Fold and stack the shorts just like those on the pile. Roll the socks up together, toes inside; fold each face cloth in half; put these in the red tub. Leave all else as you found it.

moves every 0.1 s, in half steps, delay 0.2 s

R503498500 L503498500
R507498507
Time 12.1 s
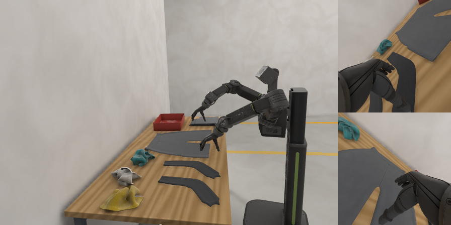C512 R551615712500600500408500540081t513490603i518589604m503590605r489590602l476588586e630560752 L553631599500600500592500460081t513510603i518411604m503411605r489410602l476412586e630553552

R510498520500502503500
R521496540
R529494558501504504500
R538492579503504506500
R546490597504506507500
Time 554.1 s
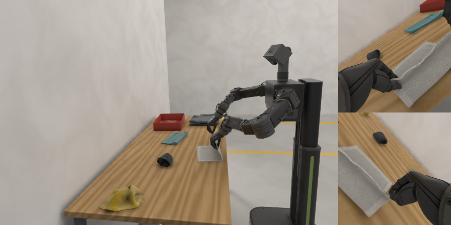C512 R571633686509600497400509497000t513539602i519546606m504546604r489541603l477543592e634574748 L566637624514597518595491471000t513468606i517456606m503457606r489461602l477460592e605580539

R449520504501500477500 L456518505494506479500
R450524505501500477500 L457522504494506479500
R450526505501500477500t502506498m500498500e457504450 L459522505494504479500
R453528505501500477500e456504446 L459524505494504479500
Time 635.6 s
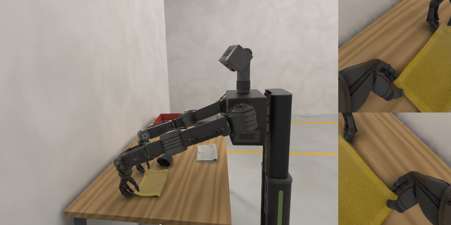C512 R455652590549585481413548491029t513519604i518560605m503561605r489561602l477562592e525589623 L446652531555584504576452456032t512483604i518438605m503438605r490438602l477436592e498574482

R493468504502506517500t500494500i500506500m500505500r500506500l500506500 L487468501502494517500t500503500i500496500m500497500r500496500l500497500
R493470504502504514500 L489470500502494517500
R496478504502504511500e504490516 L493478501t500502500
Re498490507
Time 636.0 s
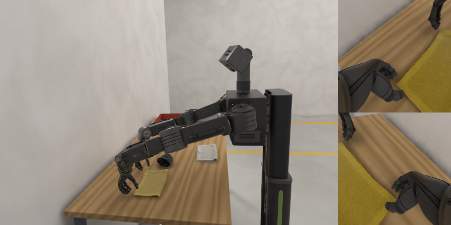C512 R454648591541589481409541495037t513515604i518565605m503564605r489565602l476567592e527589629 L444648531547588507581460458039t513486604i518434605m503434605r490434602l477432592e498569478

L501494501500498503500
hold
hold
R503498500
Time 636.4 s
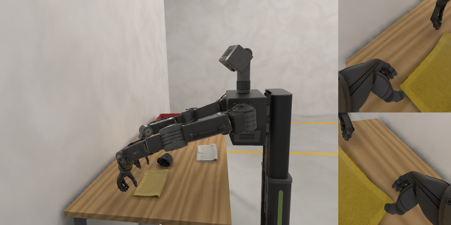C512 R453646591537591482407537496042t513512604i518566605m503566605r489567602l476569592e527587630 L443646531543590508584463459042t513488604i518433605m503434605r490433602l477432592e498568477

R503496500 L503496500
R504490499500500503500 L506490500498498504500
R509482498504502507500t500499500m500501500 L508480500500496508500m500499500l500499500
R516470496507504513500 L515468502498494515500
R524460494508508517500i500501500r500501500l500501499 L522460504498492521500t500501500i500499500r500499500
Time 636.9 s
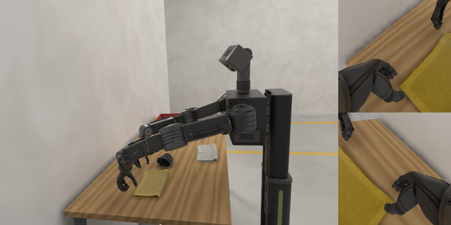C512 R453646591536591481407536496042t513512604i518566605m503566605r489567602l476569592e528587631 L443646531542590508584464460042t513488604i518433605m503434605r490433602l477432592e499567476

R533454491510510523500 L531454504496490528500
R540454487512512527500 L541454506496488531500l500499500
R550466484513512529500 L553466508494488532500e517460460
R560480480513512529500 L565480508496486531500e517488460
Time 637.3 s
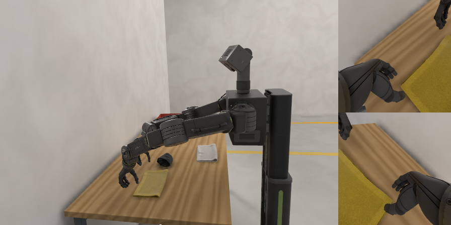C512 R456640590527595485404527502043t513512604i518567605m503567605r489568602l476569591e531586639 L445640532531595508590474465043t513488604i518433605m503433605r490432602l477431592e500558470

R569492477513512526500 L572490510495488529500e517512460
R572496477512510522500 L575496510496488528500
R575500478512510519500e519502523 L576498509496490525500
R574502480511510517500e510490520 L578500507496490522500
